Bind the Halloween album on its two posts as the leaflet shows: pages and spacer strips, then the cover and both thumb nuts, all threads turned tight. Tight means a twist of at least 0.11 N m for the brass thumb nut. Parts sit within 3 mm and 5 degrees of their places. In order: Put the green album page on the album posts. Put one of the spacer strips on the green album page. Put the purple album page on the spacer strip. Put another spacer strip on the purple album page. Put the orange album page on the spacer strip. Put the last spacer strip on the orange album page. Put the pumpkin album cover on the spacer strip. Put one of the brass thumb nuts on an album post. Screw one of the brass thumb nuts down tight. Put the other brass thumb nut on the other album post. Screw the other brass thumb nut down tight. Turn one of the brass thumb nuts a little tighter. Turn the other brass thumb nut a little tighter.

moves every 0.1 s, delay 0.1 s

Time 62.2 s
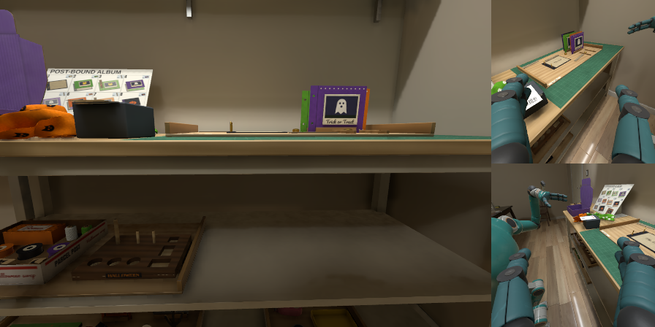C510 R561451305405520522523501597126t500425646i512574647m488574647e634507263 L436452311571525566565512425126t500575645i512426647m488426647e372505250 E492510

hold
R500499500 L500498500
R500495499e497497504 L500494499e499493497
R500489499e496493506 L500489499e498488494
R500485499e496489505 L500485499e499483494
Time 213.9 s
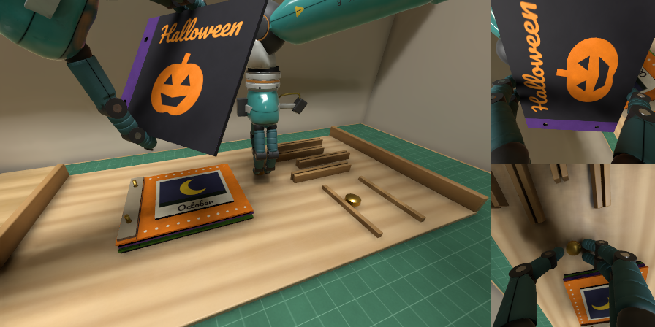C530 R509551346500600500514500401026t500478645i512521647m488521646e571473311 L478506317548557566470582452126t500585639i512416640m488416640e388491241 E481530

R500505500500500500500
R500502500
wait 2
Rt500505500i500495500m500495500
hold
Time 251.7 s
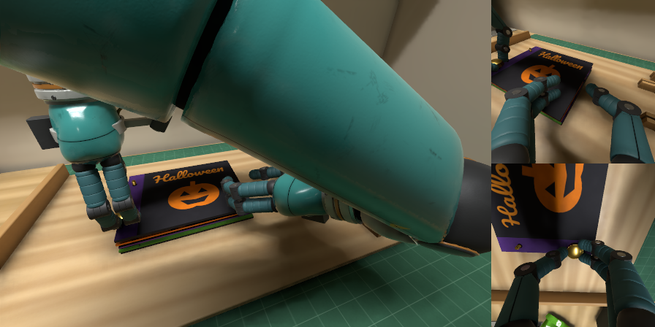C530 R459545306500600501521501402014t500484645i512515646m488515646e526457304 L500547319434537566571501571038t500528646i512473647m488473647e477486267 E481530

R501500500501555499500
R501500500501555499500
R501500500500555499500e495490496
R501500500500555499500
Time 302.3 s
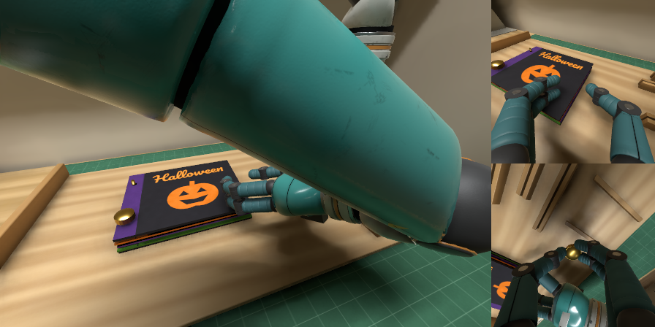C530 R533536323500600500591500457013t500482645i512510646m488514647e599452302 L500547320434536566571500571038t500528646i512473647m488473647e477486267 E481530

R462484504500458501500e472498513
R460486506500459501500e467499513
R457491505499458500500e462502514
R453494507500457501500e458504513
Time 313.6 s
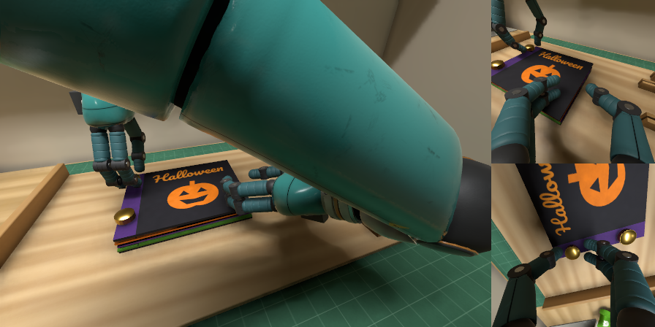C530 R453543326500600500529500404031t500476645i512524647m488524646e521468302 L500546319434536566571500571038t500528646i512473647m488473647e477486268 E481530

R500500501500445501500
R500501502500445500500
R499501502499445500500
R498501501499445501500
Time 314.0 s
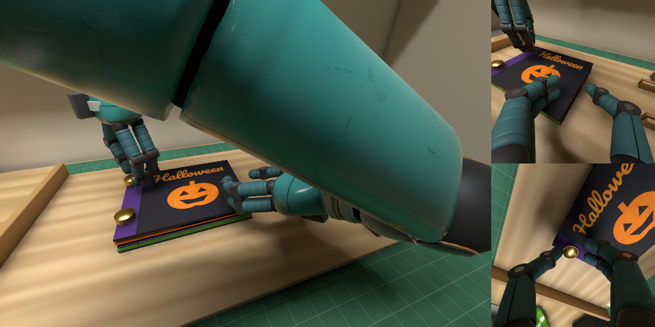C530 R453543327500600500591500458031t500476645i512524647m488524646e521470301 L500546319434536566571501571038t500528646i512473647m488473647e477486268 E481530

R499500501500445501500
R499500501500445501500
R499500501500445501500
R499501501500445501500
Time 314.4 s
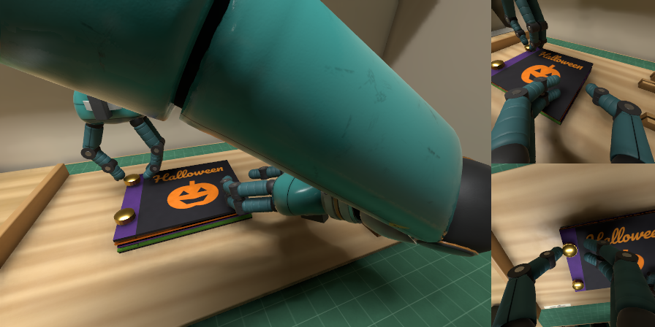C530 R453543327500600500592500539031t500476645i512524647m488524646e521471301 L500546319434536566571501571038t500528646i512473647m488473647e477486268 E481530

R498501500500444501500
R498500500500445501500
R499500500500446500500
R499501499500445500500
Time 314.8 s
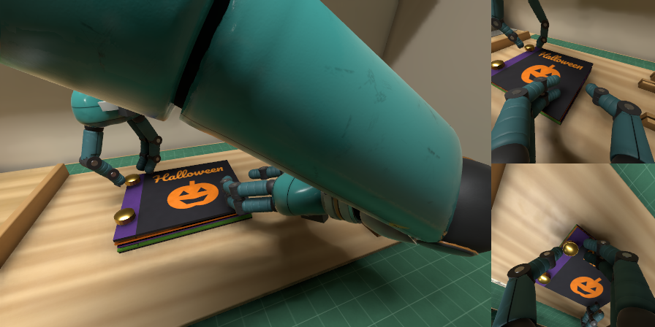C530 R452543327500600501533499594031t500476645i512524647m488524646e520471301 L500546319434536566571501571038t500528646i512473647m488473647e477486268 E481530

R499501499499444501500 Lm500500499
R499501499499444501500
R500502499500445501500
R500503498500445501500
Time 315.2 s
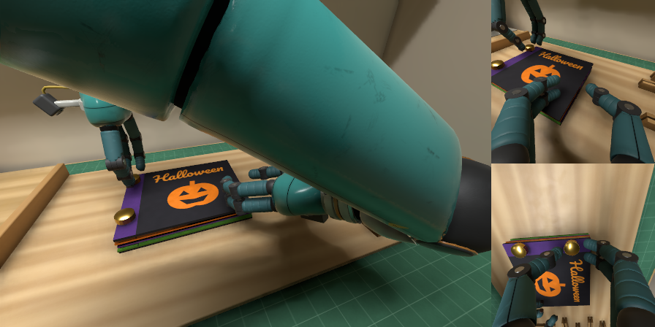C530 R454542330500600500452500588031t500476645i512524647m488524646e523471304 L502545322434536566571501571038t500528646i512473647m488473646e479485270 E481530

R501502499500449500500
R501501500500468500500 Lm500501501
R500501500
R500501500500498500500
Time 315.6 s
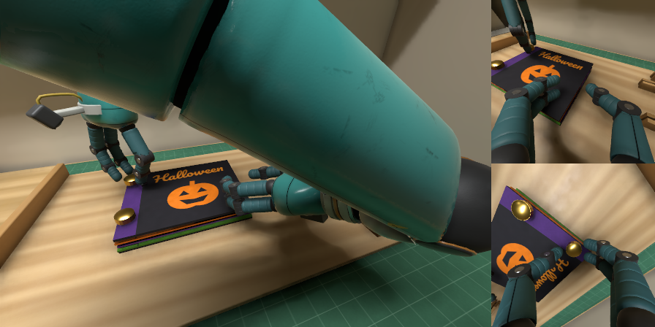C530 R454543329500600501411500545031t500476645i512524647m488524646e523472304 L502545322434536566571500571038t500528646i512473647m488473646e479485270 E481530

hold
hold
hold
R499501500
R499505500
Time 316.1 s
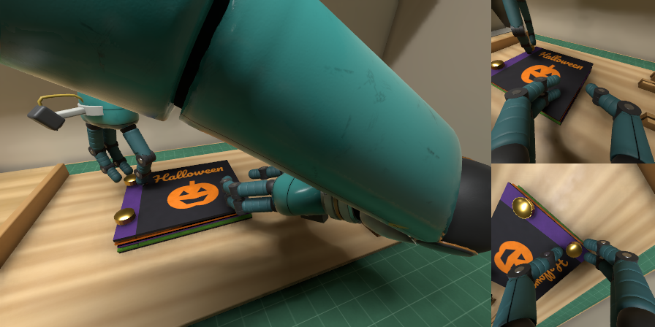C530 R452544326500600501410500545031t500476645i512524647m488524646e520473301 L500546320434536566571501571038t500528646i512473647m488473647e477486268 E481530

R500508500
R500506501
hold
hold
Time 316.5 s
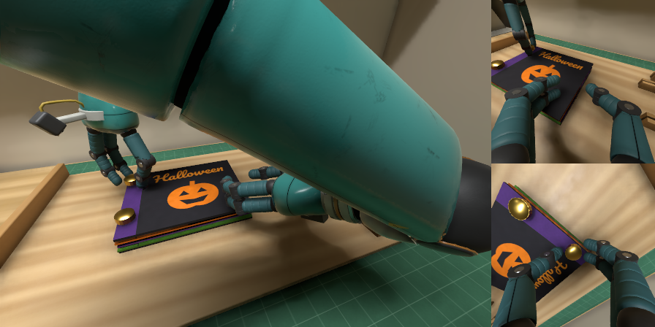C530 R451546326500600501410500545031t500475646i512524647m488523646e520474300 L500546320434536566571500571038t500528646i512473647m488473647e477486268 E481530

R501501501t500504500i500495500m500497501
R501499501t500505500m500496501
R500498501t500505500i500494500
R500497500t500505500i500494500m500494500
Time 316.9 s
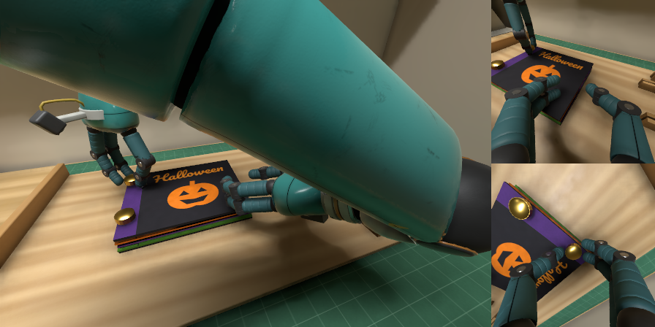C530 R452546326500600501411500545023t500480646i512519647m488521647e520473301 L500546320434536566571501571038t500528646i512473647m488473647e477486268 E481530

Rt500505500i500494500m500494500
R500499501t500500499i500494500m500494500
Rt500499500i500499500m500497500
R500500501500504500500t500512496i500492497m500492497
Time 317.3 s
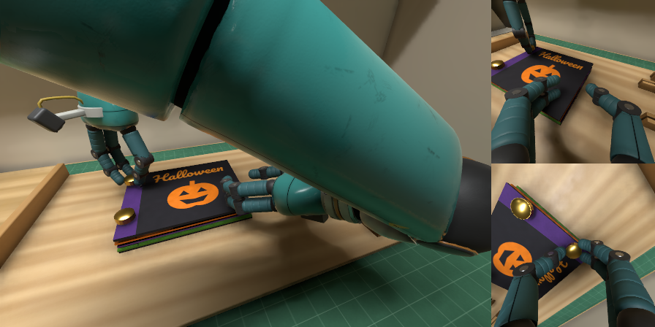C530 R454544329500600501411500545019t500480646i512515648m488516647e523472303 L503545322434536566571501571038t500528646i512473647m488473647e479485270 E481530

R500500500500523500500t500523490i500485493m500486493
R500500500500544499500t500529485i500479490m500480490
R500500501500554499500
R500499501500555499500m500480491
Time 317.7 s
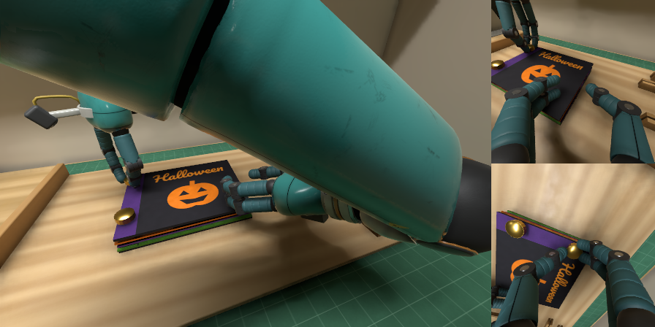C530 R454544329500600500448500585014t500484645i512513646m488515646e522472303 L502545322434536566571501571038t500528646i512473647m488473647e479485270 E481530

R501499501500555500500t500526487
R501500500500555500500m500479491
R501500500500556499500
R501500500500555499500e497495498
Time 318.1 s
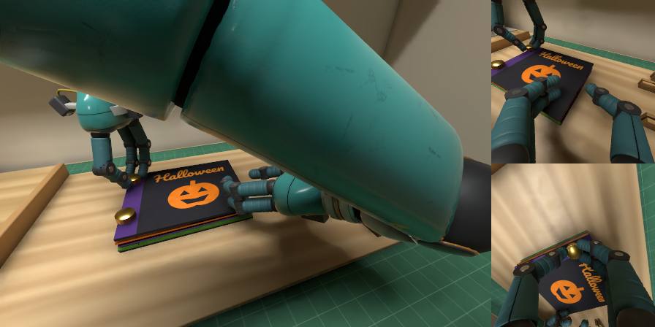C530 R454544329500600500529500596013t500484645i512513646m488515646e522471303 L503545322434536566571500571037t500528646i512473647m488473646e479485270 E481530

R501500500500554499500
R501500500500555499500
R501501499500556499500
R501500500500556499500 Lm500499501
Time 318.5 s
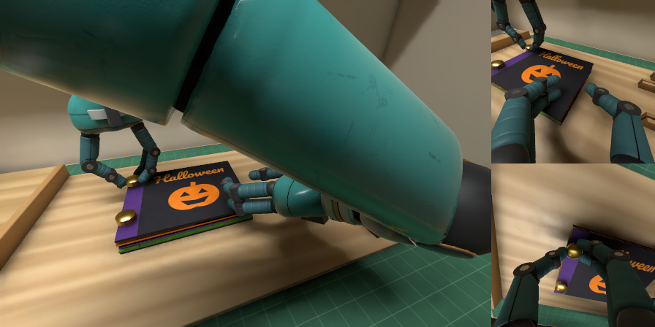C530 R451546326500600501590500543013t500484645i512513646m488515646e519472300 L500547319434537566571500571037t500528646i512473647m488474646e477486267 E481530

R502500500499555499500
R501500500500555499500
R501500500500555499500
R501500499500555499500
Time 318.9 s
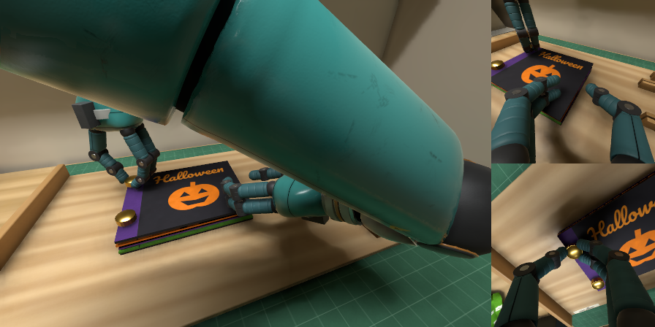C530 R452546326500600500593500462013t500484645i512513646m488515646e519471300 L500547319434537566571501571037t500528646i512473647m488473647e477486267 E481530

R501500499500556499500
R500500499500556499500
R500500499500555499500
R500500499500555499500 Lm500499500
